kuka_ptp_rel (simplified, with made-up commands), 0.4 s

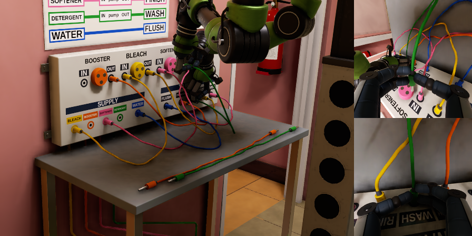R joints -7 12 66 -36 -73 -72, 567 -209 70, 20 12 -97, -7 99 11, 4, tips 0 -9 126, 12 12 131, -12 13 131. L joints -30 -2 109 -11 -97 -56, 457 -38 236, 26 -58 -77, 8 81 -59, 4, tips 0 9 126, 12 -11 130, -12 -13 131. Torso joints 816. Base. Camera -533 1157 530, 63 -72 -29, -75 -66 4

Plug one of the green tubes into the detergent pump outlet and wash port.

R: PTP_REL {A1 0.07, A2 -3.33, A3 4.00, A4 0.10, A5 -0.43, A6 -0.41}
R: GRIP(0.0)
L: PTP_REL {A1 -0.15, A2 -0.23, A3 0.34, A4 -0.08, A5 -0.06, A6 0.12}
L: GRIP(0.0)
SET_base({forward 0.5, left 0.0, turn_left 0.08})
